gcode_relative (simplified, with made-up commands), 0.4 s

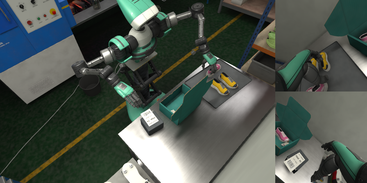R 422 -420 1202, 25 4 -97, 95 18 25, 96, tips 15 -12 123, 21 106 124, 4 106 125, -13 107 122, -28 104 102. L 526 199 1053, 5 0 -100, -100 3 -5, 54, tips 15 -12 124, 24 -81 125, 7 -82 125, -10 -40 66, -21 -39 59. Base. Camera 941 -730 2065, -50 34 -79, 66 74 -10

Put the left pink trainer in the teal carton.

T2 G91 G1 X-11.2 Y94.0 Z-1.3 A0.1 B5.8 C0.5 S54.5
